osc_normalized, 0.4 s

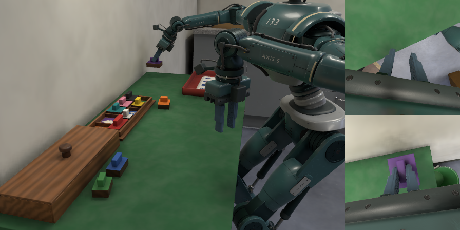R 453 -577 96, 51 -17 -84, -32 -95 0, 15. L 329 329 140, 0 -1 -100, -87 -50 1, 31. Base. Camera 547 1057 490, -10 -91 -40, -99 11 0

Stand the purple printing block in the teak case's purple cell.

[0.085, 0.250, 0.056, -0.004, -0.009, 0.387, 1.00, 0.000, 0.000, 0.000, 0.000, 0.000, 0.000, 0.44, 0.000, 0.000, 0.000]
